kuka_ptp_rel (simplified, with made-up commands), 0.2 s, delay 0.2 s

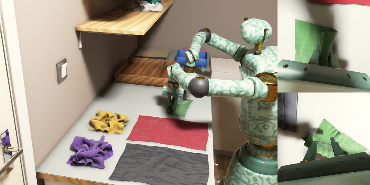R joints 127 23 -107 111 127 -90 74, 479 -67 71, 9 -1 -100, -59 81 -6, 41. L joints 108 21 -96 91 124 -102 3, 541 66 17, 0 0 -100, 99 -15 0, 24. Torso joints 194. Base. Camera 466 1579 740, 16 -91 -39, -98 -19 3

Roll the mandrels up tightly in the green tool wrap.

R: PTP_REL {A1 1.02, A2 0.01, A3 -1.58, A4 2.28, A5 -1.95, A6 2.91, A7 8.83}
L: PTP_REL {A1 0.01, A2 -0.08, A3 -0.01, A4 -0.05, A5 0.02, A6 -0.02, A7 0.03}
L: GRIP(22.4)
